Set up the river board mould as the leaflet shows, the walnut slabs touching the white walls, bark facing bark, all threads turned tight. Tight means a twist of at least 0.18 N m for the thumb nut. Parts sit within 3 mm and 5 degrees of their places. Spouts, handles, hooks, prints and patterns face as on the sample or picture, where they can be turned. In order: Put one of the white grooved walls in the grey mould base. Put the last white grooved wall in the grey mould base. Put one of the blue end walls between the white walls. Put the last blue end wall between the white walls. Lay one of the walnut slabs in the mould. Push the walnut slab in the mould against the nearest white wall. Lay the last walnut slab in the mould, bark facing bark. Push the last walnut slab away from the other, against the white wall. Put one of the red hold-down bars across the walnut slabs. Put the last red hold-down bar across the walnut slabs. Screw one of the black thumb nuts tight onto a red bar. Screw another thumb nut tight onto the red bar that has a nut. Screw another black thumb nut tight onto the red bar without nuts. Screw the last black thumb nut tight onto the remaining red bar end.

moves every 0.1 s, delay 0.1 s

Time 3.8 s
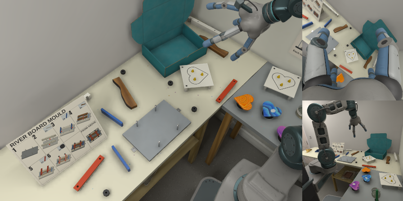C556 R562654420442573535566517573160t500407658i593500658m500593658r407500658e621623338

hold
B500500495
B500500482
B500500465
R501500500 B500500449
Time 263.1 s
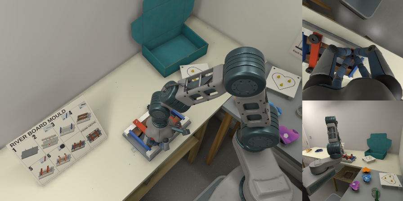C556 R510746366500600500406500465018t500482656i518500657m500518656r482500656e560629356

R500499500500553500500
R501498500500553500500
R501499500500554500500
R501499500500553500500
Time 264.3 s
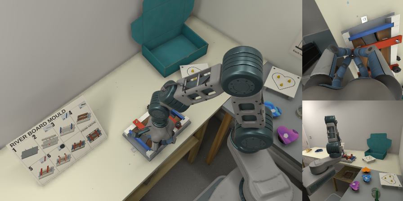C556 R510746366500600500542500591018t500482656i518500657m500518656r482500656e558628355

R500498500500553500500t500509496i485501493m500487493r514501493
R500498500500553500500t500501500i499500500m500500499r501500500e501499499
R500498500500542500500t500498500i502500500m500502500r498500500
R501499500500521500500t500496500i504500500m500504500r496500500
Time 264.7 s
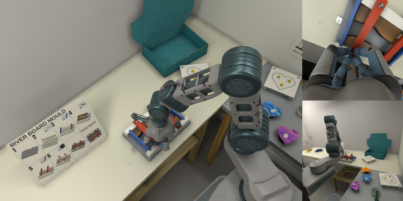C556 R510746366500600500590500544019t500481656i519500657m500519656r481500657e558627355

Rt500491499i510500499m500509500r491500499
Rt500490500i511500499m500509500r490500500
Rt500493501i508500500m500507501r493500501
hold
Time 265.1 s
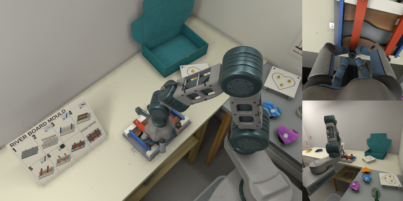C556 R511745366500600500599500517036t500472656i528500657m500527657r473500657e558627355

Ri501500501
R499501499
hold
R500500500
hold
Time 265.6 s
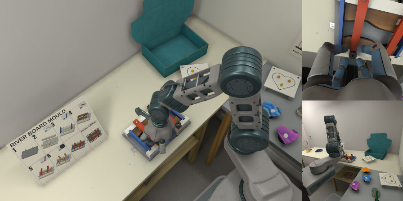C556 R510746365500600500599500517042t500469658i531500658m500530657r469500658e557627355

hold
R500500500500478500500
R500500500500457500500
R500500500500448500500
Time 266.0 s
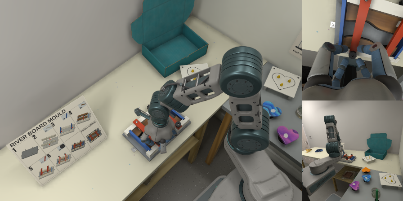C556 R511746366500600500598500521042t500469658i531500658m500530657r469500658e558627355

R500500500500447500500
R500500500500447500500
R500499500500447500500
R500499500500447500500
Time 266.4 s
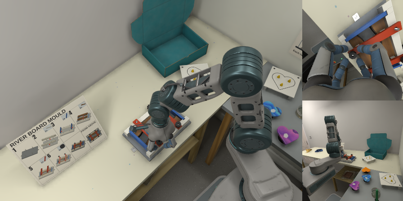C556 R510746366500600500556500583042t500469658i531500658m500530657r469500658e558627355

R500500500500447500500
R500500500500447500500
R500500500500447500500
R500500500500447500500
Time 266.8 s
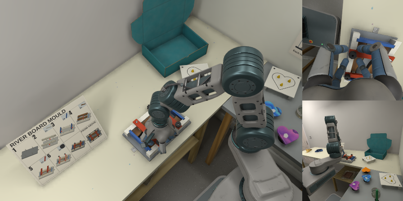C556 R510746366500600500481500598042t500469658i531500658m500530657r469500658e559628356

R500500500500447500500
R500500500500447500500
R500500500500447500500e504503502
R500500500500447500500
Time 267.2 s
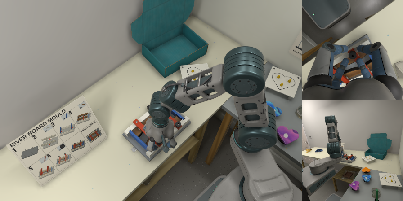C556 R510746366500600500417500556042t500469658i531500658m500530657r469500658e560628356

R501500500500447500500
R500499500500447500500
R500499500500447499500
R500500500500448499500
